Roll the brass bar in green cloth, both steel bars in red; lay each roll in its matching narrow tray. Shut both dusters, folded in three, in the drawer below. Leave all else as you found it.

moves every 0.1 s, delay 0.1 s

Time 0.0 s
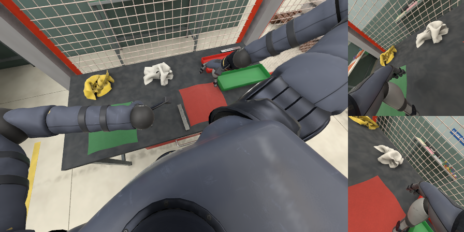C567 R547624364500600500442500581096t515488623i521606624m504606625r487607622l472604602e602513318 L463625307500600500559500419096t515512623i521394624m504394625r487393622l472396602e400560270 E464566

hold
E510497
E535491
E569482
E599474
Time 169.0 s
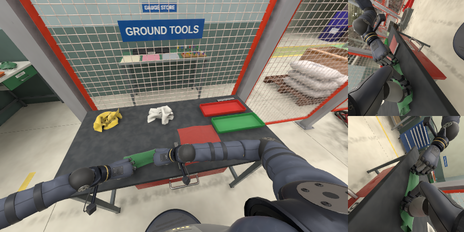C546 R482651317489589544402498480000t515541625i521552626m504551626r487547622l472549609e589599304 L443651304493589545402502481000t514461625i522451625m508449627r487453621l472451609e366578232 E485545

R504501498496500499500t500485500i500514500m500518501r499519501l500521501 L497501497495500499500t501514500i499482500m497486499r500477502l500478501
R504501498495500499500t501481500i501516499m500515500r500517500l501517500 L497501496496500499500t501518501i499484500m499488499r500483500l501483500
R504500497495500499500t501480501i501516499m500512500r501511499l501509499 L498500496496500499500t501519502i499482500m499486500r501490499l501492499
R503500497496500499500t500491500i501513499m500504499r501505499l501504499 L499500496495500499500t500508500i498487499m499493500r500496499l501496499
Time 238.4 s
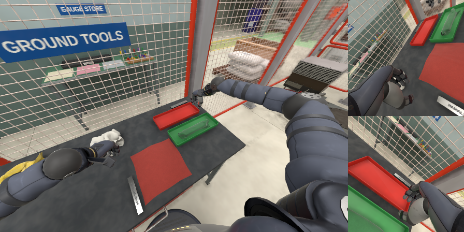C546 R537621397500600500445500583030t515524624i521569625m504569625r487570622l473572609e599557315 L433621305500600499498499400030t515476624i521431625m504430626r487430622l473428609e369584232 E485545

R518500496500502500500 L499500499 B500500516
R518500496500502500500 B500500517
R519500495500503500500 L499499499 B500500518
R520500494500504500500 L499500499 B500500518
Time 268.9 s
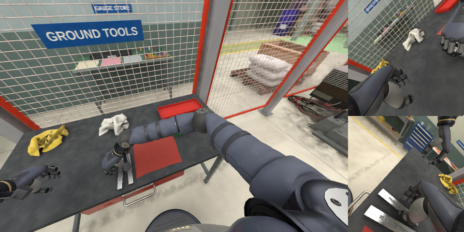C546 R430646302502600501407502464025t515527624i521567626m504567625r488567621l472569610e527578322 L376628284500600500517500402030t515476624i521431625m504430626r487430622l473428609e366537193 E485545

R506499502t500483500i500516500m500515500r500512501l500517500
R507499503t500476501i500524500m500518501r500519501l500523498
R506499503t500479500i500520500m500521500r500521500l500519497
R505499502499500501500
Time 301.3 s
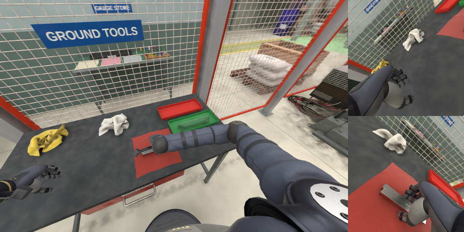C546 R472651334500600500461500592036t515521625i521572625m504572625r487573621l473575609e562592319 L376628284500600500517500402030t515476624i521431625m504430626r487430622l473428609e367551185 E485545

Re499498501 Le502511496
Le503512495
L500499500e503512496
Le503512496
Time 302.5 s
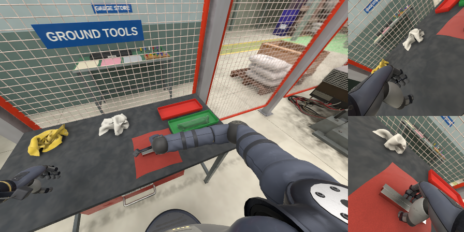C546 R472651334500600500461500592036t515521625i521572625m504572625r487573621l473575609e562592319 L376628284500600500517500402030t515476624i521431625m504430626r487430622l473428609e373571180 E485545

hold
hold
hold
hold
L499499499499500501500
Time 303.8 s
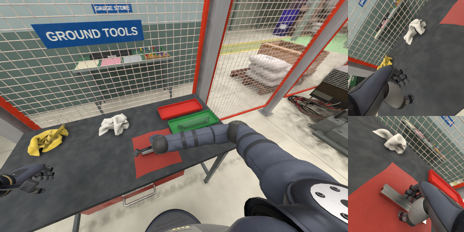C546 R472651334500600500461500592036t515521625i521572625m504572625r487573621l473575609e562592319 L373624283485598487522491403030t515476624i521431625m504430626r487430622l473428609e367560188 E485545

L513496513496501507500e487480532
R500500500 L520498516498502506500
L527501518500502505500
Re501500500 L534504519501502503500e493495542
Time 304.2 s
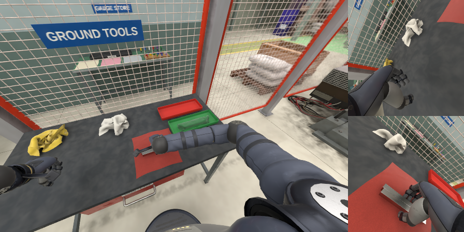C546 R472651334500600500461500592036t515521625i521572625m504572625r487573621l473575609e562592319 L381624289475596485521490403030t515476624i521431625m504430626r487430622l473428609e362552204 E485545

L540506519502503500500e496504542
L549510519503503497500e498511544
L550509516504503495500e501516539
L549508513505502494500e504519536
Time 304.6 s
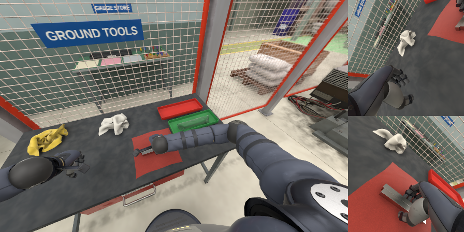C546 R472650333500600500461500592036t515521625i521572625m504572625r487573621l473575609e562592319 L401627297477597490517493402030t515476624i521431625m504430626r487430622l473428609e361556222 E485545

L549508509505501492500e505521531
L546507506504500491500e506524525
L542505504504499491500e507522522
L537503503504499491500e507520517
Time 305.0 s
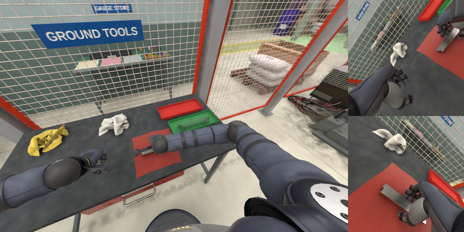C546 R472651333500600500461500592036t515521625i521572625m504572625r487573621l473575609e562592319 L422630301490599497516498401030t515476624i521431625m504430626r487430622l473428609e364566235 E485545

L530502502503499492500e507519512
L522501500502499494500e506515508
L514501499501499496500e504509505
L507500500e502504503
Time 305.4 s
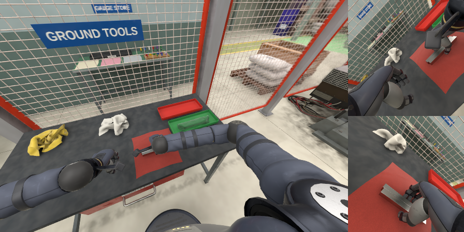C546 R472651333500600500461500592036t515521625i521572625m504572625r487573621l473575609e562592319 L433631301499600500518500402030t515476624i521431625m504430626r487430622l473428609e366573239 E485545

L502500500
hold
hold
R500493500t500503500r500497500l500497500 L501501499i500499501
R500486499t500508499i500498500m500499500 L502502499
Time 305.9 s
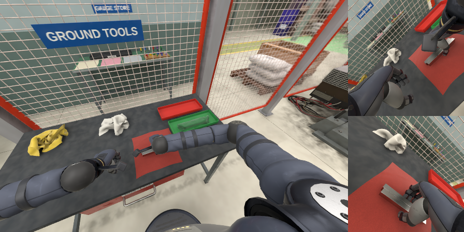C546 R472651333500600500461500592036t515521625i521572625m504572625r487573621l473575609e562591319 L433631301500600500518500402030t515476624i521431625m504430626r487430622l473428609e366573239 E485545

R501483499t500503500m500498500l500498500 L504503499
R502483499t500506499i500498500 L505504500
R503487499500499500500t500498500 L507505500
R505492498500498500500 L508506500
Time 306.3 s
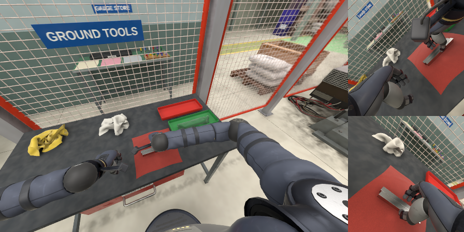C546 R472643333500600500461500592028t515527624i521570625m504570625r487570621l473572609e563589320 L435633301500600500518500402031t515476624i521430626m504430626r487430622l473428609e368576241 E485545

R513497495500496500500 L512508501
R522499491501495500500e526494498 L516509502501500500500
R532500488501495501500e535493495 L520510503
R537500487500494501500 L523511504501500500500
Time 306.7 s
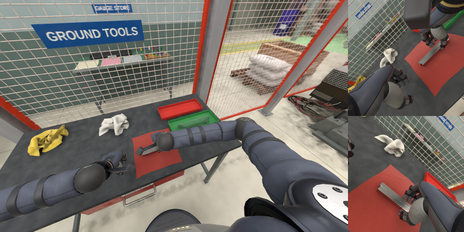C546 R480642330500600501455499589031t515524624i521570625m504570625r487570621l473572609e574586319 L441636302500600501518501402031t515476624i521430626m504430626r487430622l473428609e372581247 E485545

R537501486500494500500 L523512504
R532501487500495500500 L521512504
R524502489500496500500 L517512503
R518504491500496500500 L514513503501500500500
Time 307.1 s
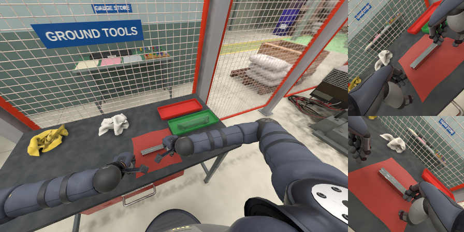C546 R494642325499600502448498586031t515524624i521570625m504570625r487570621l473572609e589584314 L451641304500600501518501402031t515476624i521430626m504430626r487430622l473428609e378588254 E485545

R514510493500497500500 L512513503e511509509
R511514494500498500500 L511513502e510507508
R508514495 L509511502
R505511497500499500500 L506509501
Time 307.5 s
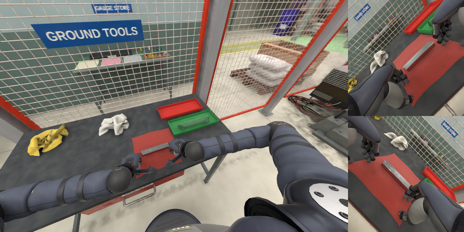C546 R500647321499600502445498583031t515524624i521570625m504570625r487570621l473572609e595585310 L456647305500600502518502402031t515476624i521430626m504430626r487430622l473428609e383592257 E485545

R502506498 L503505501
L501501500
R500500500
hold
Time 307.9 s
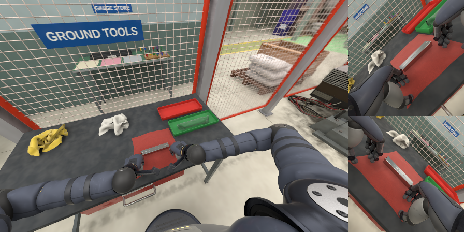C546 R501649321499600502444498583031t515524624i521570625m504570625r487570621l473572609e595585309 L457649305500600502518502402031t515476624i521430626m504430626r487430622l473428609e384593258 E485545

R500500500
R500503500 L500503500
R500505500 L500506500
R500506500 L500506500
R500506501 L499505500
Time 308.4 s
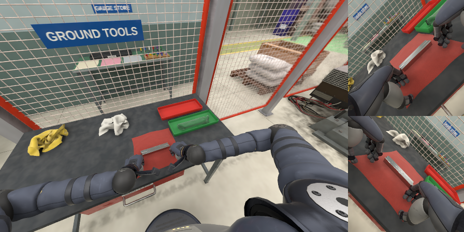C546 R501650321499600502444498583031t515524624i521570625m504570625r487570621l473572609e595586309 L457651305500600502518502402031t515476624i521430626m504430626r487430622l473428609e384594257 E485545

L500504500
R500501500
Re498497503
Li500500499
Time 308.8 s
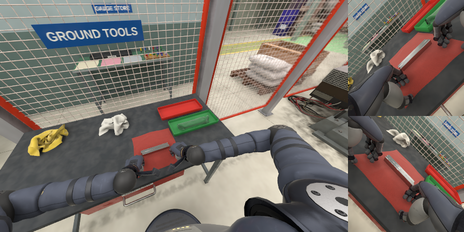C546 R501652321499600502444498583031t515524624i521570625m504570625r487570621l473572609e595586310 L457652306500600502518502402031t515476624i521430626m504430626r487430622l473428609e384594257 E485545

hold
Rt500503500i500497500m500496500r500496500l500496500 Lt500497500i500506499m500505499r500505500l500504500
R499501502t500504500i500496500m500495500 L499502502t500496500i500504500m500506500l500505500
R498501503r500495500l500495500 L499502504r500506500l500505500
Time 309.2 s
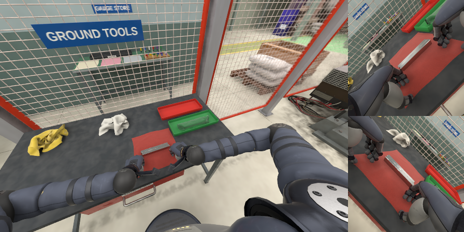C546 R501651321499600502444498583028t515525624i521568625m504568625r487568621l473571609e594585310 L457651306500600502518502402028t514475624i521433625m504433625r487432622l473430609e384594258 E485545

R497501504t500503500i500496500m500495500r500495500l500495500 L498502505t501496500i500503500m500505500r500506500l500505500
R497501504t500503500i500496500m500495500r500495500l500495500 L499502504t501496500i500504500m500505500r500506500l500505500
R498501503i500496500m500495500r500495500l500495500 L499502504t501496500m500505500r500506500l500505500
R499501503t500503500i500496500m500495500r500495500l500494500 L499502504t500495500i500504500m500505500r500506500l500505500
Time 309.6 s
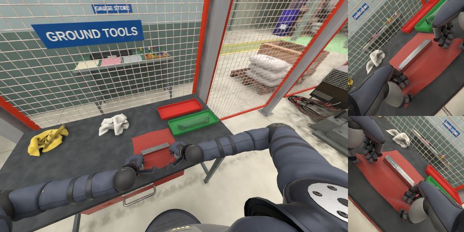C546 R500651322499600502444498583019t515528624i521563625m504562625r487562621l473565609e594585310 L457651307500600502518502402019t515472624i521437625m504439625r487440622l472436609e384594258 E485545

R499501503t500503500i500496500m500495500r500495500l500495500 L499502503i500504500m500505500r500506500l500504500
R498501502t500504500i500496500m500495500r500495500l500494500 L499502502t500495500i500504500m500505500r500506500l500504500
R498501502t500504500i500496500m500495500r500495500l500494500 L499502502t500495500i500504500m500505500r500506500l500505500
Rt500504500i500496500m500495500r500495500l500494500 L499502502t501495500i500504500m500506500r500506500
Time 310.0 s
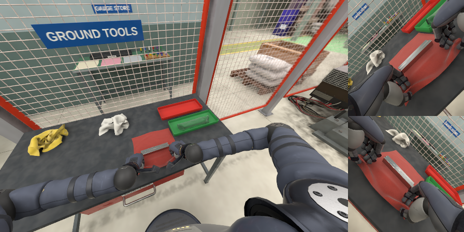C546 R500651323499600502444498583012t515531624i521559625m504557625r487557621l473559609e593585311 L457651308500600502517502402010t514468624i521441625m504444626r487446622l472441609e384594258 E485545

Rt500504500i500496500m500495500r500495500l500494500 L499502502t501495500i500504500m500506500r500505500l500505500
R500501501t500504500i500495500m500495500r500495500l500494500 Lt500495500i500505500m500506500l500505500
Rt500504500i500495500m500495500r500495500 Lt500494500i500505500l500505500
Rt500504501i500495500m500495500r501496500 Lt500494500i500505500l501505500
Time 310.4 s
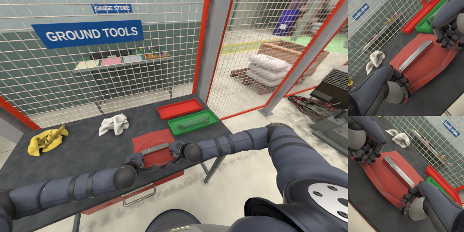C546 R499651324499600502444498583001t515536624i521554625m504551626r487550622l472551610e593585311 L457651309500600502518502402000t515463625i521446625m504451626r487452622l472447609e384594258 E485545

Rt500504500i500495499 Lt500493499i500505499
Rt500506500i500494499 Lt500496499i500505499
Rt500508499r500499500 Lt501483494i499509497m501506497
Rt501511497i499495498m500496498 Lt503471487i498515493m501509495
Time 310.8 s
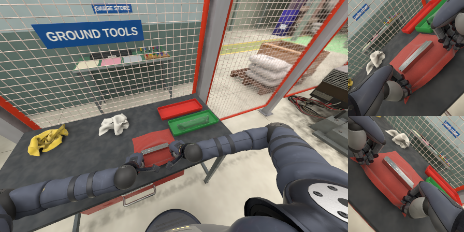C546 R499651324498600502444497583000t515537625i522551626m504549627r488547622l473549610e593585311 L457651309500600502517502402000t515462626i522448626m504451626r487453622l473451609e384594258 E485545

Rt503524490i498487495m501492496 Lt505461480i497520490m501512493
Rt505536482i497480491m501488494
Rt505537480i497478490m501488493
hold
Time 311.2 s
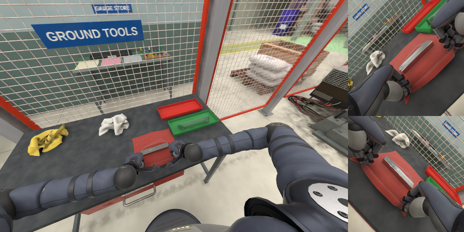C546 R499651324498600502444497583000t515539625i522551626m505549627r488547622l473549610e593585311 L457651309500600502518502402000t516460625i523448626m506451626r487453622l473451609e384594258 E485545

Rt505537480
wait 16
R501501500499500499500 L499502500
R501497501 L499498500498500500500
R500492502498500499500 L499493501
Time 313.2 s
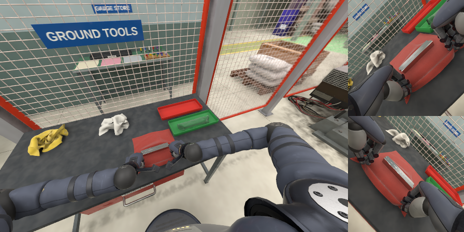C546 R499651324499600501444498583000t515539625i521551626m504549626r488547622l473549610e593585311 L457651309500600502518502402000t516460625i523448626m506451627r487453622l473451609e384594258 E485545

R499487504498500499500 L499489503498500499500
R498485505498500498500 L498487504497500499500e497489506
R497485506497500498500 L497486505496500500500
R497486507496500498500 L497487507496500500500
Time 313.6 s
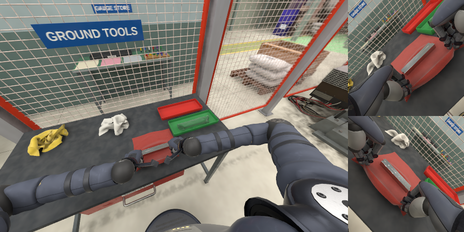C546 R499645325502600497444503583000t515539625i521551626m504549626r488547622l473549610e592581314 L456645310500600497518497402000t516460625i523448626m506451627r487453622l473451609e383590261 E485545

R497486510496500497500 L497487509496500499500
R496487511497500497500 L495488511496500499500
R494490512497500498500 L494490512496500499500
R494492514496500498500 L494492512495500499500
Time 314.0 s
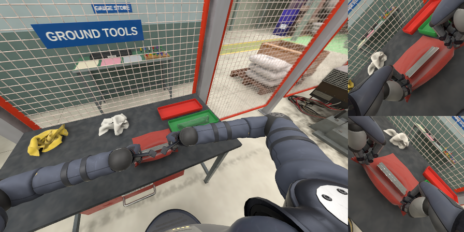C546 R497639330505600492444510582000t515540625i521551626m504549626r488547622l473549610e589577317 L454640314502600491518490402000t516460625i523448626m506451627r487453622l473451609e383586263 E485545

R494494515496500497500 L494494513495500499500
R494496516496500497500 L495496514495500499500
R494497516496500497500 L494498515495500500500
R494498516496500497500e488492508 L494499515495500500500
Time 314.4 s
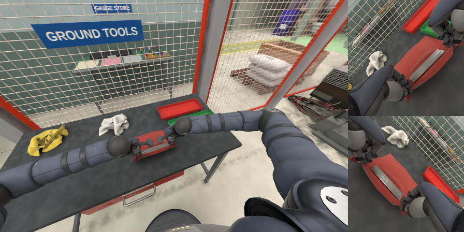C546 R495637336509599486445517582000t515540625i521551626m504549626r488547622l473549610e585575319 L452638319503599483518483403000t516460625i523448626m506450627r487453622l473451609e383584265 E485545

R494500516496500497500 L494501514495500499500
R494503516495500497500 L494503513495500499500e502494506
R494506515495500497500 L494505513494500499500
R495508514496500497500 L494507512494500499500
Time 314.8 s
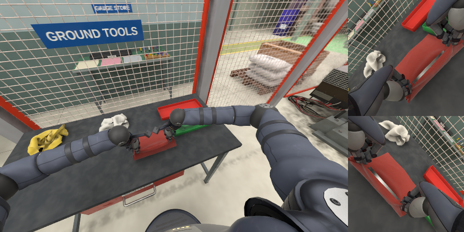C546 R492639343515596478446527580000t515540625i521551626m504549626r488547622l473549610e578573323 L449640326505596474517474405000t516460625i523448626m506450627r487453622l473451609e385581269 E485545

R496511512496500497500 L495509510495500499500
R497512510497500497500 L496510509496500499500
R498511506498500498500 L496510507497500500500
R499510504498500499500 L497508504498500500500
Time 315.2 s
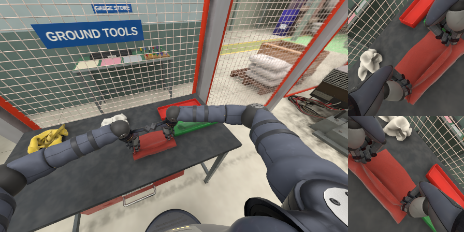C546 R490643347518595473447533578000t515540625i521551626m504549626r488547622l473549610e573574324 L448643330506594468517467407000t516460625i523448626m506450627r487453622l473451609e386582270 E485545

L498505501
hold
R501500500
hold
hold
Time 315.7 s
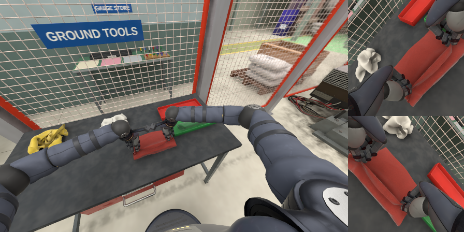C546 R490645348519594472447534578000t515540625i521551626m504549626r488547622l473549610e571575324 L447645331506594467516466407000t516460625i523448626m506450627r487453622l473451609e387582271 E485545

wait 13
R500500502t505536481 L499500501t503464481l500499500
R499499503501500500500t503525488i498488494m500496496r499505501l499505500 L498500503t502475487i497512494m498506495r500495500l498495501
R499499504t501504496i499504499m500509498r499513501l498512501 L498499504t500497496i499494500m498492499r500490500l498488501
R498499504t500487500i500514501m500515500r499520500l499517500 L498499504501500501500t499513499i498491499m498484499r499481500l499481501
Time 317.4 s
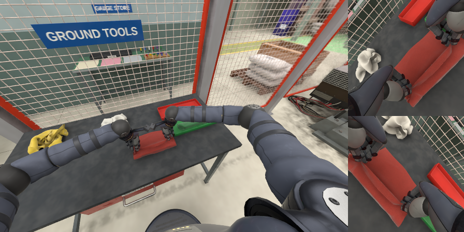C546 R489645349519594472447533578000t514541624i520553626m504551625r487551622l472553610e571575324 L447645332506594467517466407000t516459624i522446626m505449626r487449622l471447610e387582271 E485545

R498499504501500500500t501484500i501516499m500513499r500516499 L498499504t499517500i499487499r500486500l500486500
R498499504501500501500t500482501i501515499m500513500r501510499l501507499 L499499504501500500500t499519501i499486499m500487499r501492499l501493499
R498499503501500501500t500492500i500506499m500507500r501504500l501506499 L499499504502500500500t500508501i500492500m500494500r501495500l501495499
R498499503t500498500i500501500 L499499504t500501501
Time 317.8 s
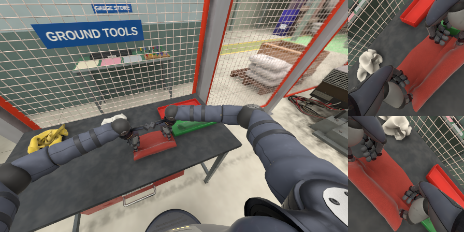C546 R488644351518595473447532578029t515524624i521569625m504567625r487568621l472567609e570575324 L446644334506595468517468407029t515476624i521431625m504432625r488435621l472433609e388582271 E485545

R497499503501500501500t500501500m500501500 L499499504
R498499503 L499499504501500500500t500498500i500501500m500501500
R499500502 Lm500501500
hold
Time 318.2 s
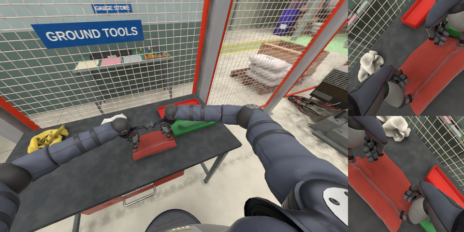C546 R488644352517595474447531579028t515525624i521568625m504568625r488568622l472570609e570575324 L446644335506595470517469406028t515474625i521432625m504432625r488432622l472430609e388582272 E485545

hold
hold
R500496501502496501500 L499496502501505500500
R499492503503491502500 L498492504503510500500
R498489505503487503500 L497489505505513500500
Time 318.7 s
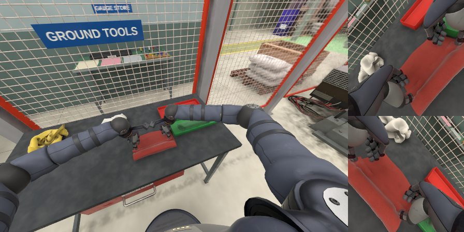C546 R487643353517596477443529577028t515525624i521568625m504568625r488568622l472570609e570575324 L445643336504595471512470405027t515474624i521432625m504432625r488432622l472430609e388582271 E485545

R497489506503484503500 L497490505505515500500
R497492506503484503500 L497493506505516500500
R497496506503484504500e504496500 L497496507504517499500
R498499507502484504500 L497498507504516498500
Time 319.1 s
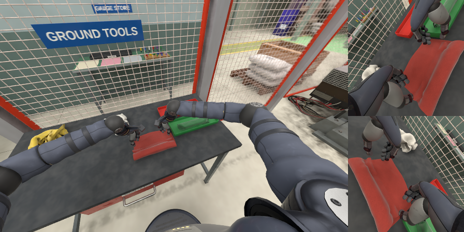C546 R486639356517598486423522560028t515525624i521568625m504568625r488568622l472570609e572573325 L444639339497598478486478403027t515474624i521432625m504432625r488432622l472430609e384579269 E485545

R498500507501484504500 L497500507504516498500
R497500506501483504500 L497501506503517498500e496495498
R497500506501483504500 L497500507503516498500
R497501506501483504500 L497500507503516498500
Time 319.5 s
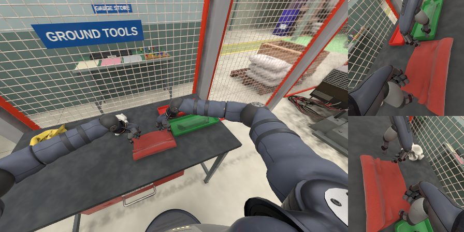C546 R485639359514599492409516538028t515525624i521568625m504568625r488568622l472570609e572574324 L442639343495599484461484409027t515474624i521432625m504432625r488432622l472430609e383577268 E485545

R498502506501483504500 L497501506503517497500
R498501506501484504500 L497501506504517497500
R498501506501484504500 L497501507504516498500
R498502506501483504500 L498502506503516498500
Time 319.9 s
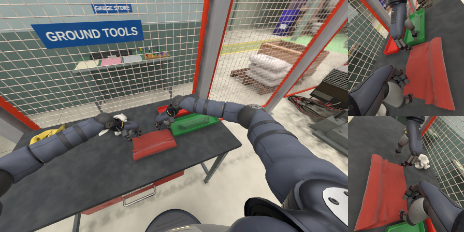C546 R483640362509600496401510514028t515525624i521568625m504568625r488568622l472570609e571576324 L441640346496599491439490421027t515474624i521432625m504432625r488432622l472430609e382578268 E485545

R498503506501483503500 L498503506503517498500
R498502506501483503500 L497503506503517498500
R498502506501483504500 L497502507503517498500
R498503505500484504500 L498503506503517498500
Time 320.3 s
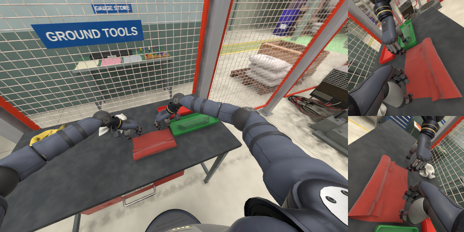C546 R482641365504600500401504488028t515525624i521568625m504568625r488568622l472570609e566579324 L440641349497600496420495440027t515474624i521432625m504432625r488432622l472430609e385580269 E485545

R498505506500484503500 L498504506503516498500
R499510507500483503500 L498510507502516498500
R499515506500483502500 L498516507502516498500
R499516504500486502500 L499516506501514498500
